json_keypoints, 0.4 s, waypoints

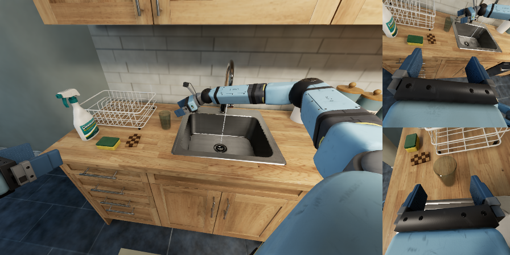R 736 -431 132, 59 66 -46, 74 -67 0, 94. L 535 85 265, 53 -80 -26, -82 -57 9, 94. Camera 138 -53 510, 64 -50 -58, -61 -79 0
{"right": {"points": [665.1, -510.3, 187.4, 694.0, -393.1, 131.9, 778.8, -469.3, 132.2]}, "left": {"points": [471.0, 181.7, 296.3, 488.5, 52.7, 269.9, 581.5, 117.8, 259.6]}}

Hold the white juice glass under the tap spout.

{"right": {"points": [685.2, -499.8, 188.4, 709.6, -382.0, 132.0, 797.0, -455.2, 132.3]}, "left": {"points": [470.5, 181.9, 296.6, 487.9, 52.8, 270.1, 581.0, 117.8, 259.9]}}
